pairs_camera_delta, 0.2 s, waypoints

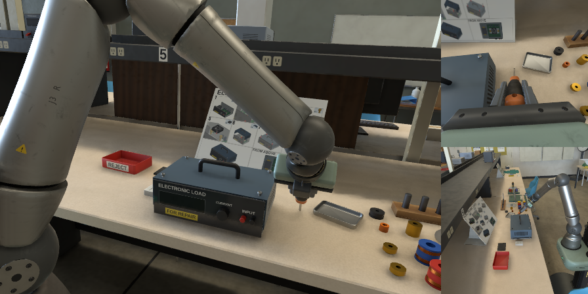R 183 95 645, 20 47 86, 94 15 -30, 31. Base. Camera 388, 6 -95 -30

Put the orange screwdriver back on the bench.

position x=-6 y=+22 z=-8 rotation rx=-0.1 ry=-0.5 rz=+0.3 grip=-1 | base forward=+1 left=+0 turn_left=+0.0
